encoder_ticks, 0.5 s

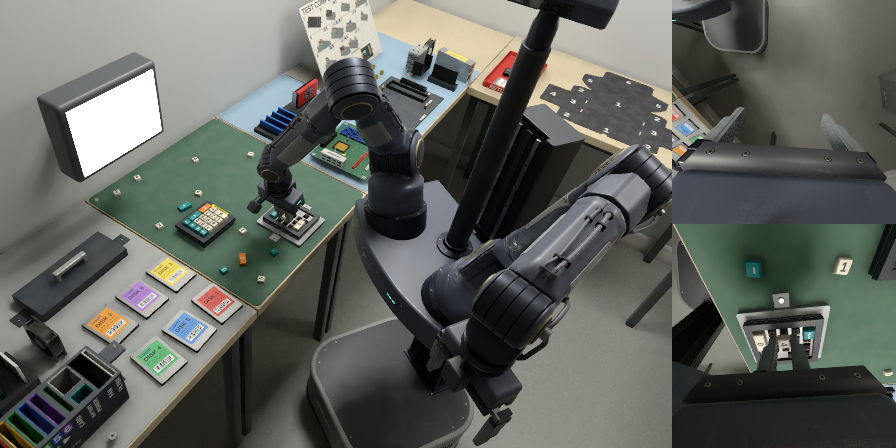R joints -40 52 -64 126 27 35 112, 304 -285 56, -22 -14 -97, 53 -85 0, 17. L joints 16 -5 -3 92 -19 87 -19, 326 413 357, 0 0 -100, 0 100 0, 110. Torso joints 550. Base. Camera 707 623 1054, -37 -60 -71, -90 42 11
1593,2636,1315,3480,2351,2449,3322,17,2230,1990,2010,3092,1830,3034,1828,110,550,0,0,2048

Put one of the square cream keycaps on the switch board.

1620,2652,1344,3478,2366,2423,3311,32,2230,1990,2010,3092,1830,3034,1828,110,550,0,0,2048
